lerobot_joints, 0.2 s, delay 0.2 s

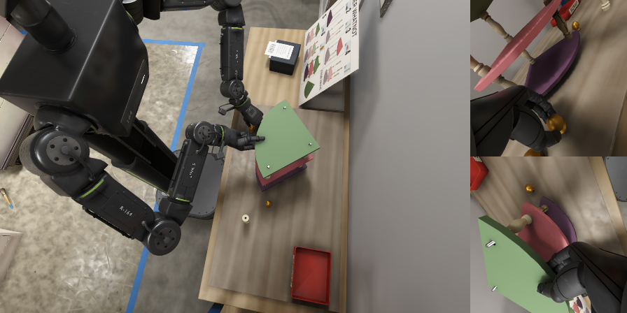R joints 32 28 -74 123 -9 -77 -116, 463 -2 233, 95 31 2, 2 1 -100, 7, tips 12 29 105, 20 49 105, 5 49 105, -9 36 47, -18 35 42. L joints 67 43 -125 107 0 -41 93, 411 133 41, -1 0 -100, -89 46 1, 19, tips 12 -24 104, 20 -56 105, 5 -53 106, -9 -36 47, -18 -35 42. Torso joints 925. Base. Camera 491 -308 941, -14 32 -94, 98 17 -8
{"right_j1.pos": 32.1, "right_j2.pos": 27.9, "right_j3.pos": -74.1, "right_j4.pos": 123.1, "right_j5.pos": -9.1, "right_j6.pos": -76.9, "right_j7.pos": -115.5, "right_grip.pos": 9, "right_thumb_x.pos": 12.4, "right_thumb_y.pos": 29.4, "right_thumb_z.pos": 104.6, "right_index_x.pos": 19.6, "right_index_y.pos": 48.8, "right_index_z.pos": 105.0, "right_middle_x.pos": 4.9, "right_middle_y.pos": 49.0, "right_middle_z.pos": 104.8, "right_ring_x.pos": -8.5, "right_ring_y.pos": 35.7, "right_ring_z.pos": 46.8, "right_little_x.pos": -18.2, "right_little_y.pos": 34.7, "right_little_z.pos": 42.5, "left_j1.pos": 67.3, "left_j2.pos": 42.6, "left_j3.pos": -125.4, "left_j4.pos": 107.2, "left_j5.pos": 0.4, "left_j6.pos": -40.9, "left_j7.pos": 93.4, "left_grip.pos": 23, "left_thumb_x.pos": 11.9, "left_thumb_y.pos": -23.6, "left_thumb_z.pos": 104.3, "left_index_x.pos": 20.1, "left_index_y.pos": -56.4, "left_index_z.pos": 105.3, "left_middle_x.pos": 5.5, "left_middle_y.pos": -53.1, "left_middle_z.pos": 105.6, "left_ring_x.pos": -8.8, "left_ring_y.pos": -35.9, "left_ring_z.pos": 46.7, "left_little_x.pos": -18.2, "left_little_y.pos": -35.4, "left_little_z.pos": 42.5, "t1.pos": 925.2, "forward.pos": 0.0, "left.pos": 0.0, "turn_left.pos": 0.0}

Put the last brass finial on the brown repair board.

{"right_j1.pos": 32.1, "right_j2.pos": 27.9, "right_j3.pos": -74.1, "right_j4.pos": 123.1, "right_j5.pos": -9.1, "right_j6.pos": -76.8, "right_j7.pos": -115.5, "right_grip.pos": 0, "right_thumb_x.pos": 13.5, "right_thumb_y.pos": 48.4, "right_thumb_z.pos": 97.5, "right_index_x.pos": 17.7, "right_index_y.pos": 39.0, "right_index_z.pos": 100.9, "right_middle_x.pos": 4.4, "right_middle_y.pos": 40.0, "right_middle_z.pos": 100.7, "right_ring_x.pos": -8.6, "right_ring_y.pos": 35.9, "right_ring_z.pos": 46.5, "right_little_x.pos": -17.8, "right_little_y.pos": 34.7, "right_little_z.pos": 42.5, "left_j1.pos": 66.2, "left_j2.pos": 42.2, "left_j3.pos": -125.0, "left_j4.pos": 105.9, "left_j5.pos": -0.3, "left_j6.pos": -40.4, "left_j7.pos": 93.7, "left_grip.pos": 27, "left_thumb_x.pos": 11.9, "left_thumb_y.pos": -22.3, "left_thumb_z.pos": 104.4, "left_index_x.pos": 20.2, "left_index_y.pos": -58.6, "left_index_z.pos": 105.5, "left_middle_x.pos": 5.5, "left_middle_y.pos": -55.2, "left_middle_z.pos": 105.7, "left_ring_x.pos": -8.9, "left_ring_y.pos": -36.1, "left_ring_z.pos": 46.5, "left_little_x.pos": -17.6, "left_little_y.pos": -34.5, "left_little_z.pos": 43.3, "t1.pos": 925.2, "forward.pos": 0.0, "left.pos": 0.0, "turn_left.pos": 0.0}
